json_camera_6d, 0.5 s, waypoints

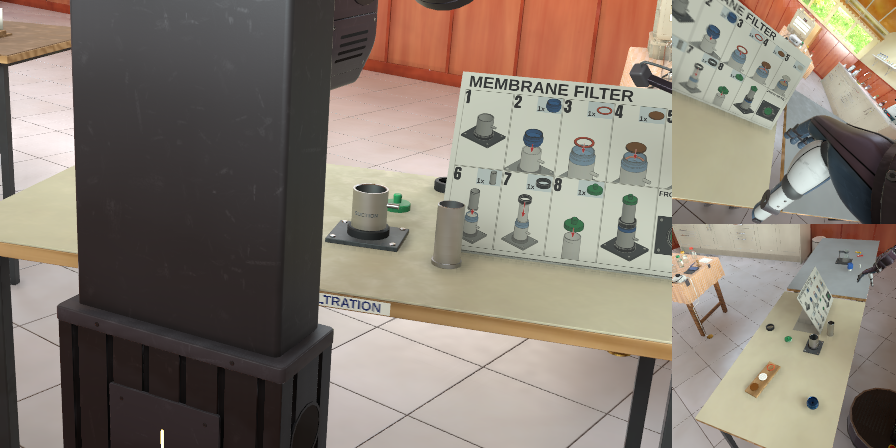R 453 -59 1259, -10 93 35, 57 -23 79, 81, tips 13 -10 103, 18 89 104, 3 90 105, -11 90 102, -24 88 86. Base. Camera 1342, 5 -95 -32
{"arm": {"position": [0.453, -0.059, 1.259], "rotation": [-0.814, -0.282, 0.508, 0.572, -0.231, 0.787], "gripper": 0.081, "thumb": [0.013, -0.010, 0.103], "index": [0.018, 0.089, 0.104], "middle": [0.003, 0.090, 0.105], "ring": [-0.011, 0.090, 0.102], "little": [-0.024, 0.088, 0.086]}, "base": [0.000, 0.000, 0.000]}

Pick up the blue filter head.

{"arm": {"position": [0.370, 0.029, 1.249], "rotation": [-0.632, -0.528, 0.567, 0.699, -0.074, 0.711], "gripper": 0.081, "thumb": [0.013, -0.010, 0.103], "index": [0.018, 0.089, 0.104], "middle": [0.003, 0.090, 0.105], "ring": [-0.011, 0.090, 0.102], "little": [-0.024, 0.088, 0.086]}, "base": [0.000, 0.000, 0.000]}
